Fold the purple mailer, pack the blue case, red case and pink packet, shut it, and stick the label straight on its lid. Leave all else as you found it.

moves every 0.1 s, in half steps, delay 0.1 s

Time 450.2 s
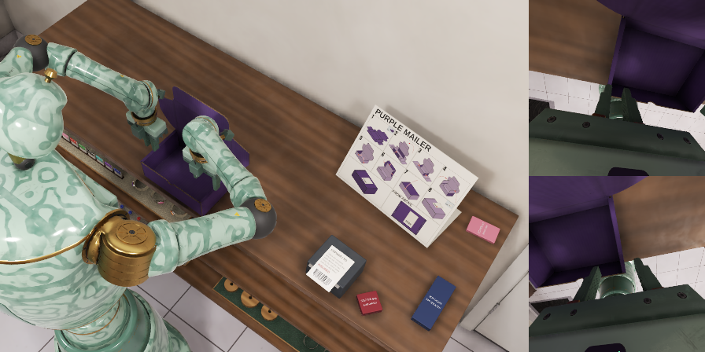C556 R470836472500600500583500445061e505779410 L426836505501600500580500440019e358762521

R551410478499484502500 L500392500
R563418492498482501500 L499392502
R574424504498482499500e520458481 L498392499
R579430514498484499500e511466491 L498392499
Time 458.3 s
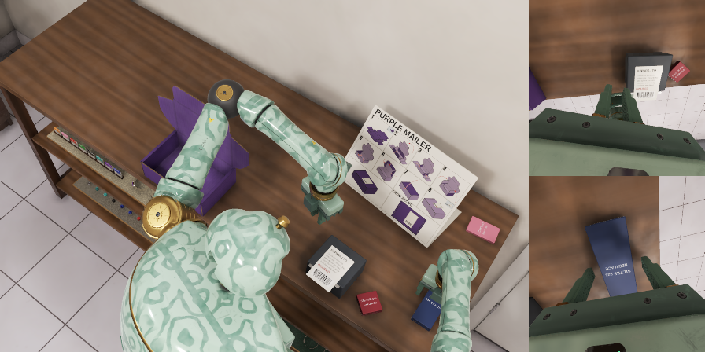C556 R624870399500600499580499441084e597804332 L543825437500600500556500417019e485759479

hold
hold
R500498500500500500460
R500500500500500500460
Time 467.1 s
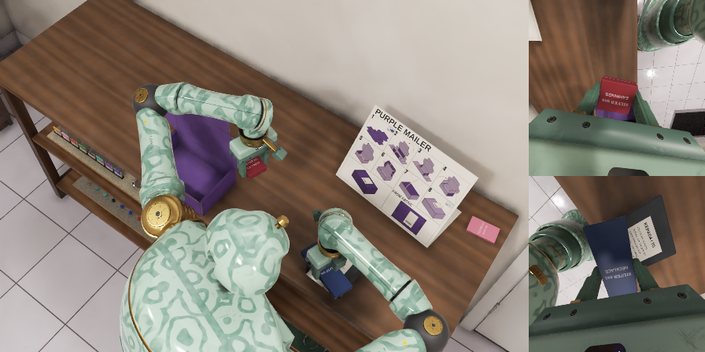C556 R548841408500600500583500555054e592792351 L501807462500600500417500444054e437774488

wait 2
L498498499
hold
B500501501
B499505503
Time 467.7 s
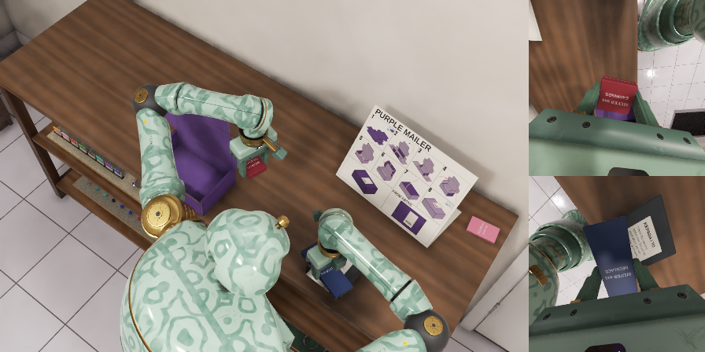C556 R548841408500600500583500555054e592792351 L500807462500600500418500443054e436774488

B497511506
B495517510
B493523514
B491529517
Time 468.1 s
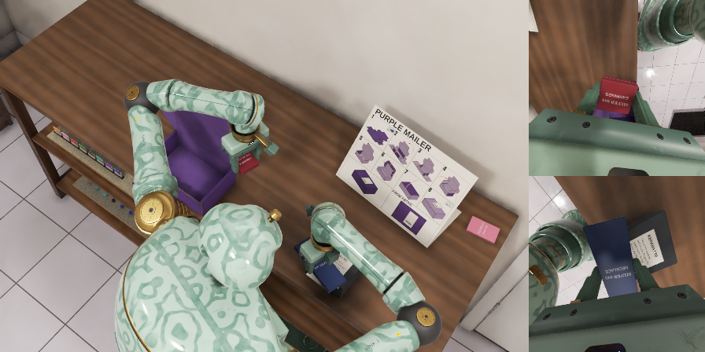C556 R541841414500600500582500558054e586792359 L492807468500600500419500441054e427774492

B490534520
B489538522
B488541524
B487544527
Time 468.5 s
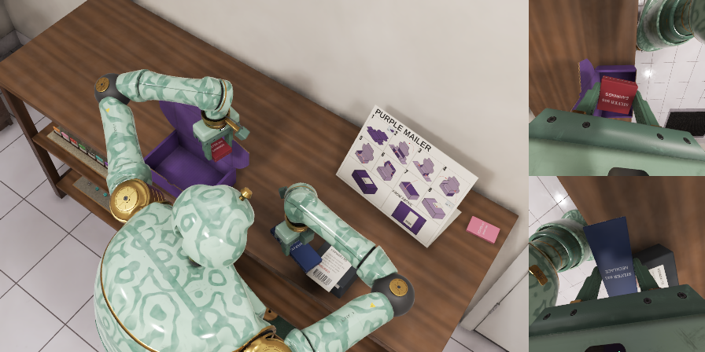C556 R524841428500600500578500563054e573792376 L472807479500600500423500436054e406774498

B486547528
B485549529
B484550530
B485550530
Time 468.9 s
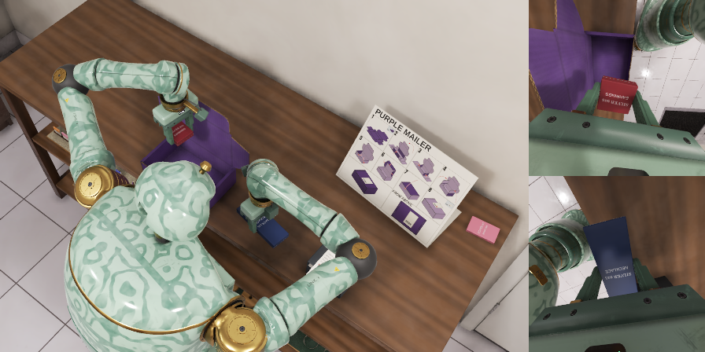C556 R500841446500600500572500569054e553792397 L444807491500600500429500430054e376774505

B485549529
B486547528
B486545526
B487542525
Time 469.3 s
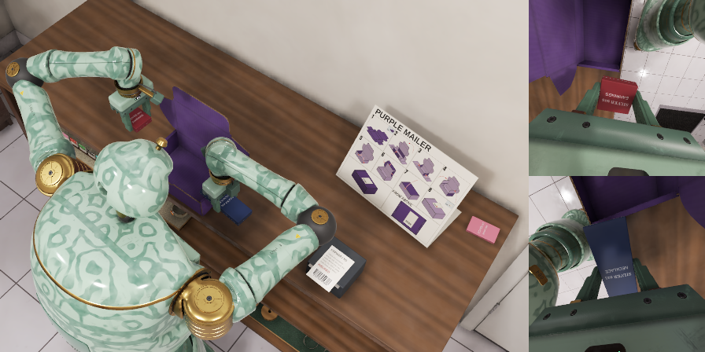C556 R476841460500600500566500575054e533792417 L416807501500600500435500424054e348774509

B489539523
B490534520
B491529517
B493524514
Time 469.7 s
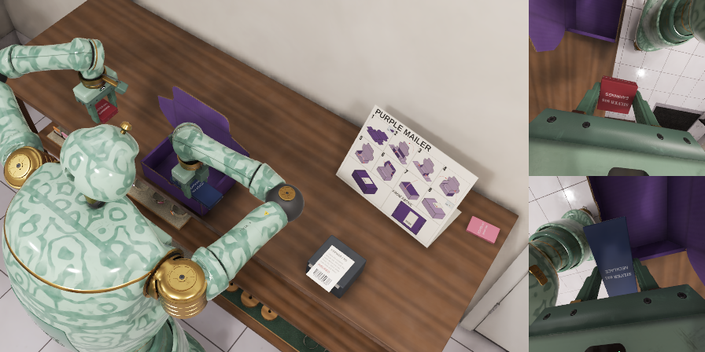C556 R457841470500600500562500579054e517792430 L395807507500600500439500420054e326774511

B495518511
B497512508
B498506504
hold
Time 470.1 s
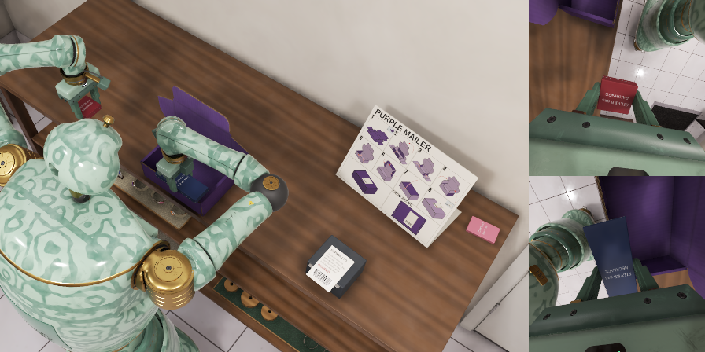C556 R449841473500600500560500580054e510792435 L386807509500600500441500419054e318774511

hold
hold
hold
hold
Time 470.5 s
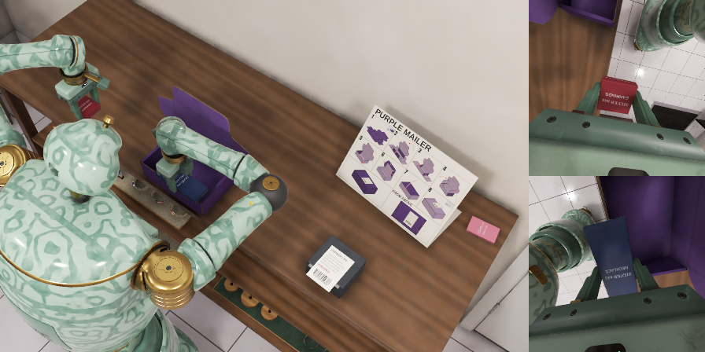C556 R450841473500600500560500580054e510792434 L387807509500600500441500419054e318774511

hold
R493502542
R489504584
R489506605
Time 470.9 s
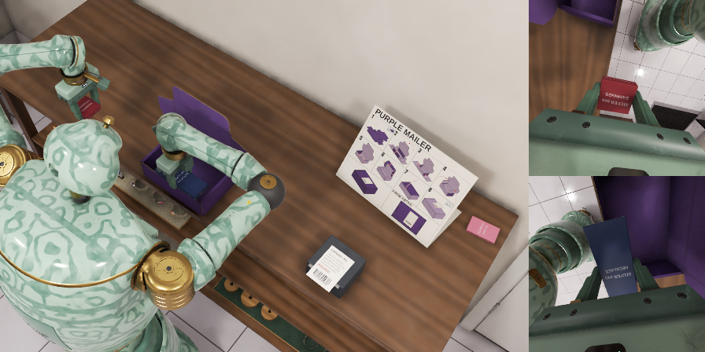C556 R449842481500600499560501580054e506793438 L387807509500600500441500419054e318774511

R492504600
R498502560502498499500
R500500521
hold
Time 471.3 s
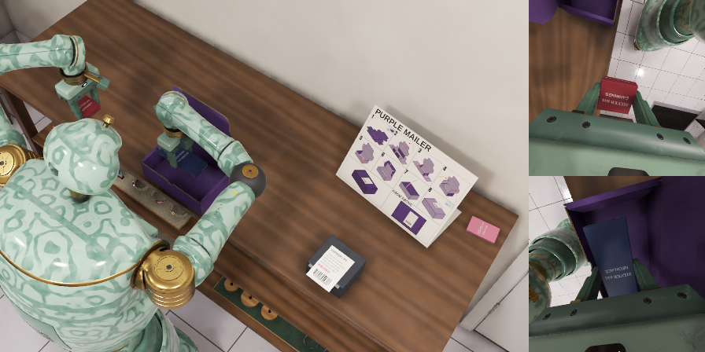C556 R448843495500600500559500581054e497794444 L387807509500600500441500419054e318774511

hold
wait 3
R498498499
hold
hold
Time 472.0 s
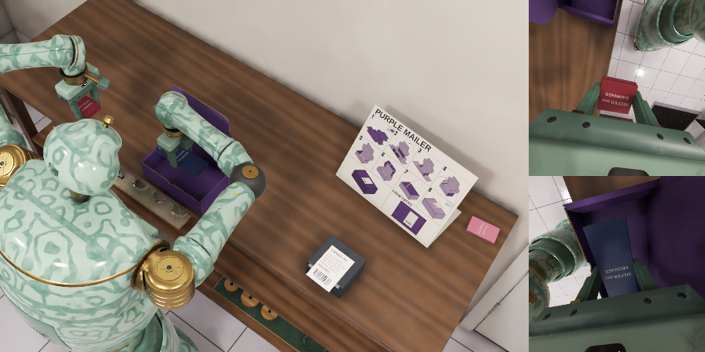C556 R448843495500600500559500581054e497794444 L387807509500600500441500419054e318774511

hold
R506546495e504542493
R511594491e505576485
R514618490500502500500e505588478
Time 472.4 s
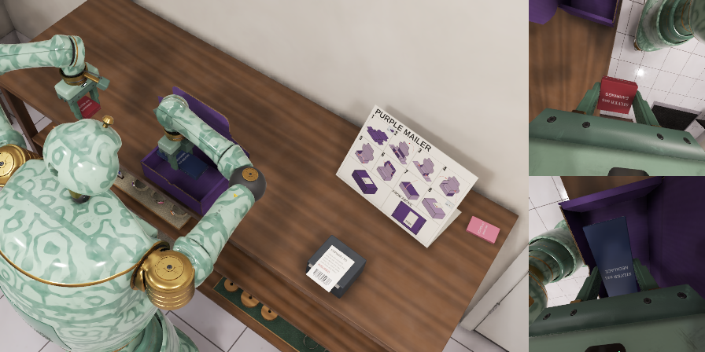C556 R449852495500600500559500581054e498802442 L387807509500600500441500419054e318774511

R512608489e501578477
R507578492
R501542496502500501518
R501516498
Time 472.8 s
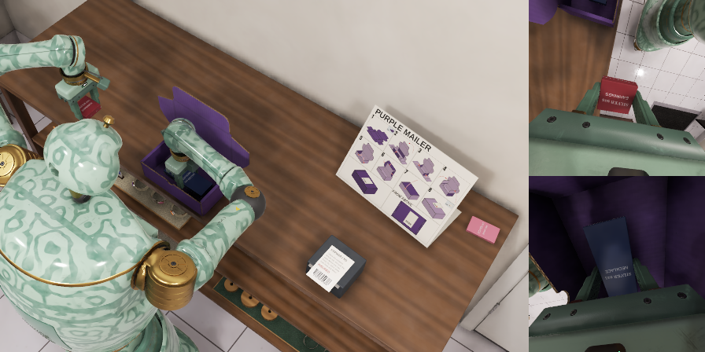C556 R451869494500600500560500580059e497814439 L387807509500600500441500419054e318774511

R501504498500500500500
hold
hold
hold
R498464499
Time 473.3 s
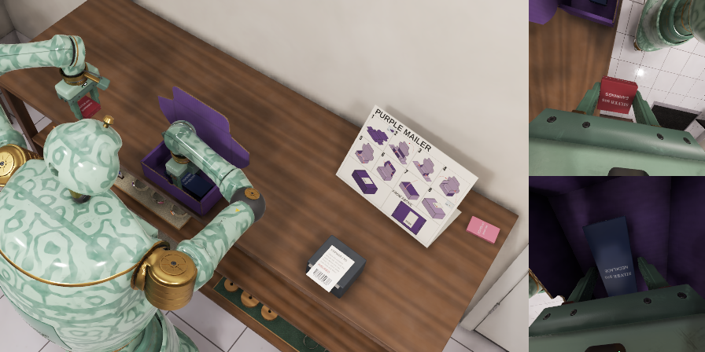C556 R451870493500600500560500580072e497814439 L387807509500600500441500419054e318774511

R500428500 L507504498
R500412500 L542526494
R500414500 L579552489
R502414501 L601566485
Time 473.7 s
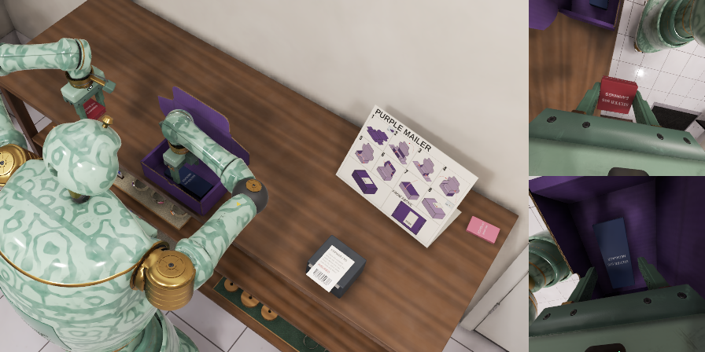C556 R450854493500600500560500580072e500803441 L395813508499600500441499419054e326774516

R502418492 L605568484501502498500
R501444450 L603566485
R507474408 L603566485
R536492396e572496443 L605566484
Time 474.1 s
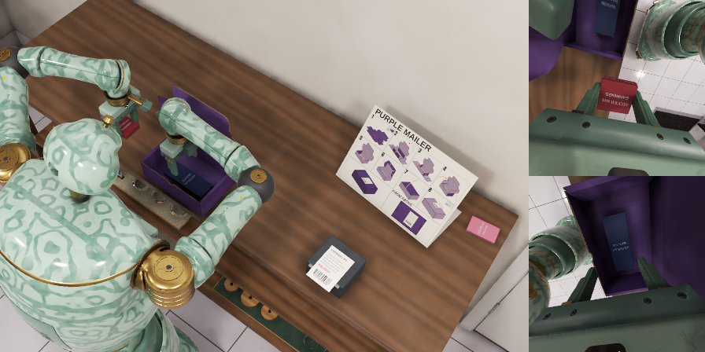C556 R451842484500600501560499580072e506793438 L416827505499600500441499419054e347779523

R567496410 L605566484
R595498435 L605568484501502498500
R610498454 L598564486
R616500462 L562540490
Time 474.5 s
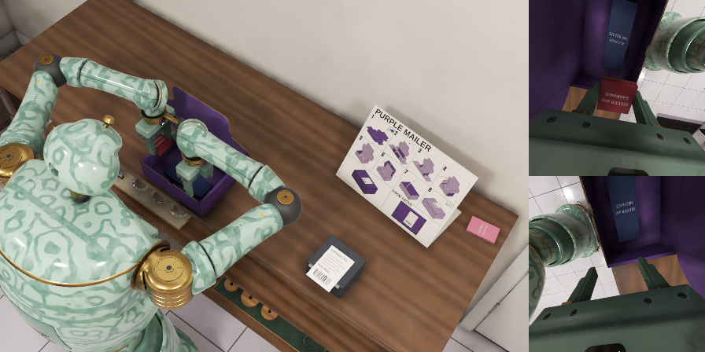C556 R469841469500600501560499580072e522793421 L438841502498600499440499420054e370788524

R609500466e549514415 L522514496
R570498477
L498498499501500498500
hold
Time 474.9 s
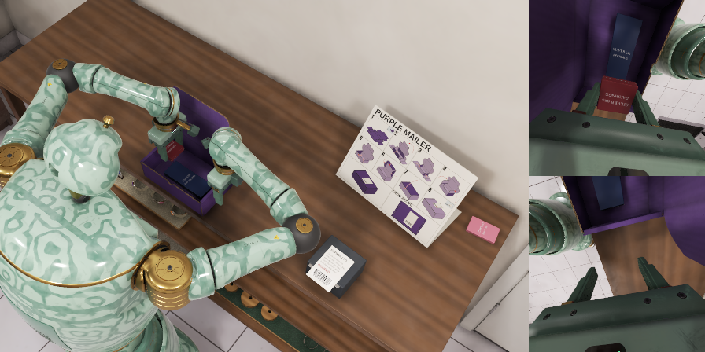C556 R484841465500600500560500580072e529795409 L441843501500600500440500420054e372789524

hold
R501500498 L500538500
L500578500
L500598500
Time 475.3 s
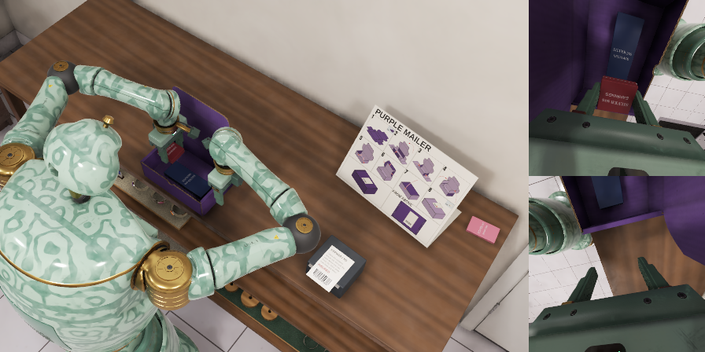C556 R484841465500600500560500580072e529795409 L441851501500600500440500420054e372795523

L502594501e499572489
L501568498
L499538498501500498518
L499514498
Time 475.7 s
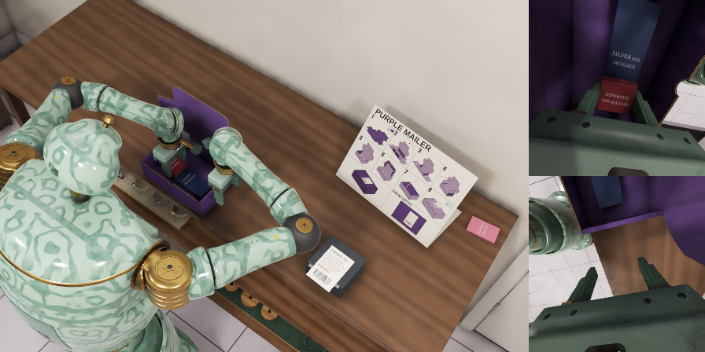C556 R484841465500600500560500580072e529795409 L441865501500600500440500420072e372806522

hold
hold
L500500500
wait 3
R516498455500508500511 L501454498
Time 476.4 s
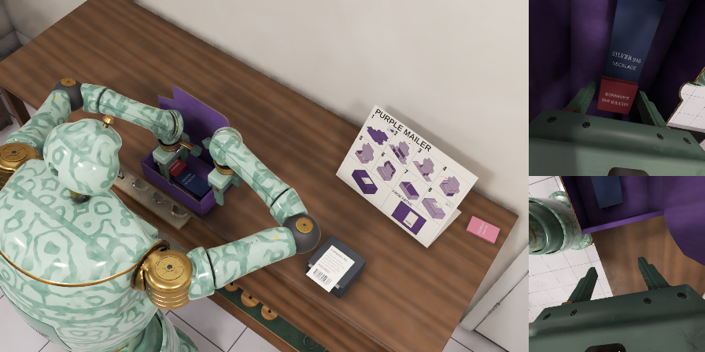C556 R484841465500600500560500580072e529795409 L441866501500600500440500420072e372806522

R534498410500516500500 L501408498
R550498390500520500500 L501384498
R561500397499520502500 L495392496
R574500414499522502500 L475428494499498502500
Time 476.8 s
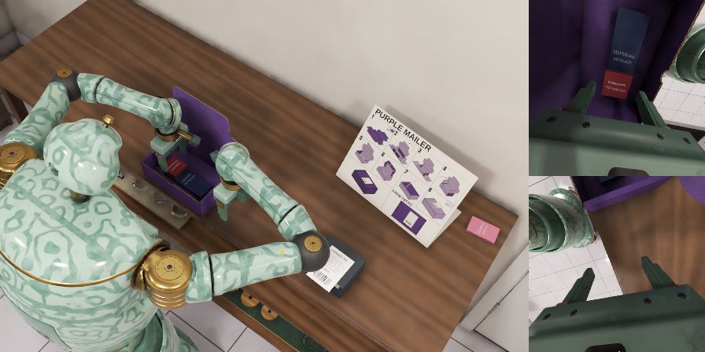C556 R492841448500600501568499573083e535793387 L441848501501600500440501420072e372792524

R590500425498522499500 L457462489499496502500
R596500431498520499500 L466486489499496502500
R602500433498520499500
R604500434498520499500
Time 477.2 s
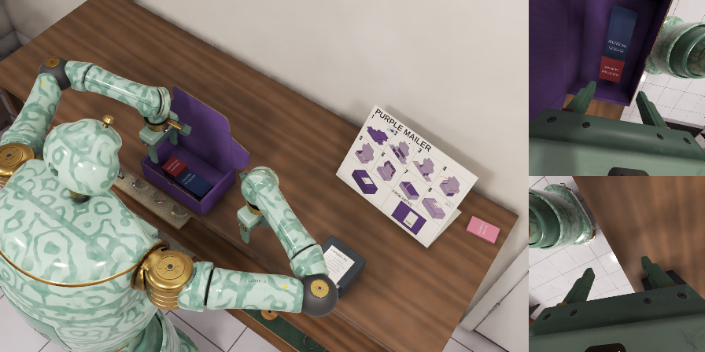C556 R510841432499600501578500562083e535792362 L435841499500600500442500419072e367788524

R602500433498520499500
R599498436498520499500
R601498435499522498500
R601500435499522498500
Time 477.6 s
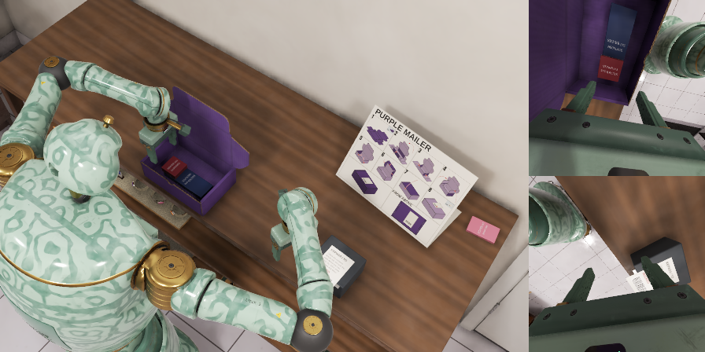C556 R531841419499600500587501550083e530790345 L435841499500600500442500419072e367788524

R594500439501520498500
R558500461500512500500
R521500486
hold
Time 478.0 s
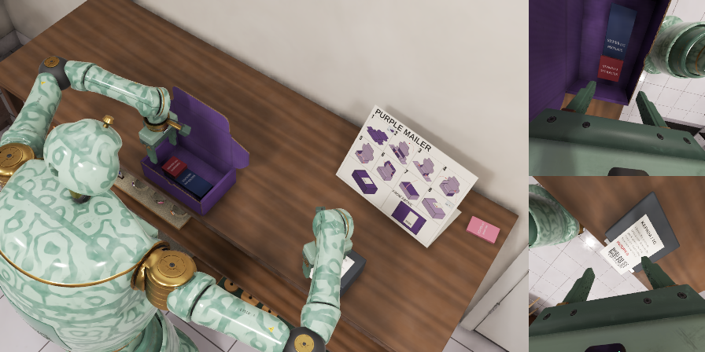C556 R547841409499600501592501540083e527788339 L435841499500600500442500419072e367788524

hold
hold
hold
hold
B499497502
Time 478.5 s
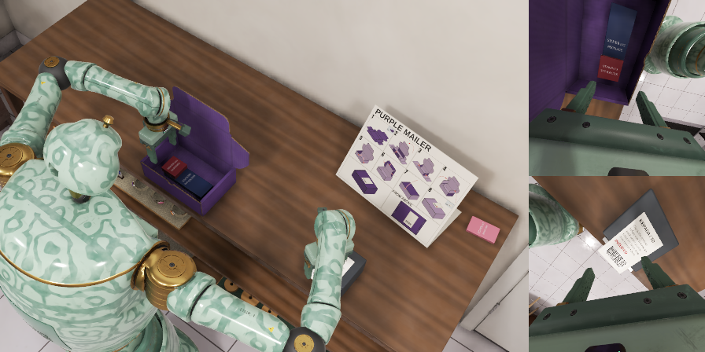C556 R547841409500600500592500540083e527789340 L435841499500600500442500419072e367788524

B498493505
B497489507
B497485508
R501498498 B496481511
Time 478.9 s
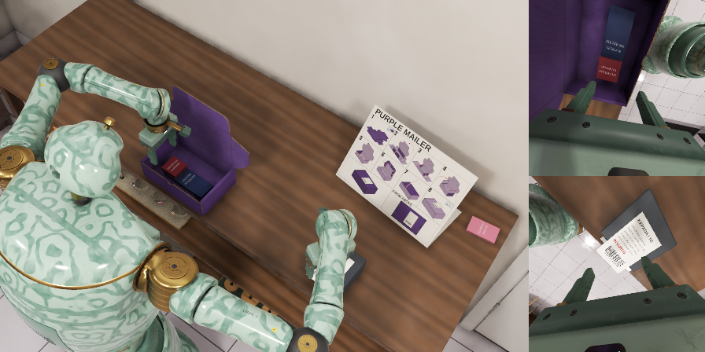C556 R549841408500600500591500541083e531789339 L436841497500600500443500418072e368788520

B495478513
B494474515
B494471517
B493467519
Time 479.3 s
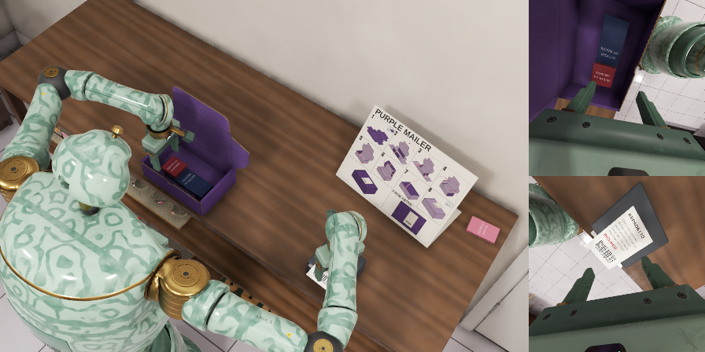C556 R555841407500600500589500545083e541788336 L439841491500600500446500416072e370788511

B492464521
B492461522
B491459524
B490456525
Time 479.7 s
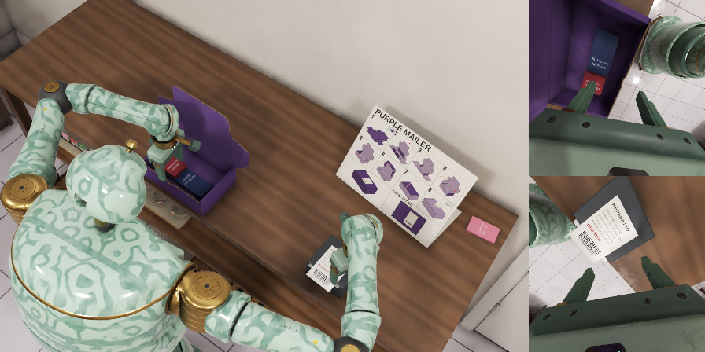C556 R565841405500600500586500550083e555788334 L443841482500600500452500412072e373788497

B490454527
B490452528
B490450529
B490448530
